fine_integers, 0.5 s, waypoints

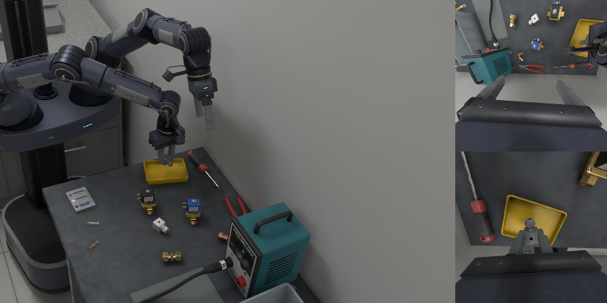R 525 168 921, 0 0 -100, -7 -100 0, 27. L 688 177 1191, 35 -1 -94, -86 39 -32, 110. Camera 1552 -597 2044, -54 55 -64, 64 76 12
52509,16848,92061,31356,-1026,-4,2735,68805,17663,119071,-15590,23673,-2878,11000

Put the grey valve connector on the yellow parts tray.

52579,16635,92073,31362,-1022,-6,0,68815,17492,119012,-15591,23674,-2879,11000
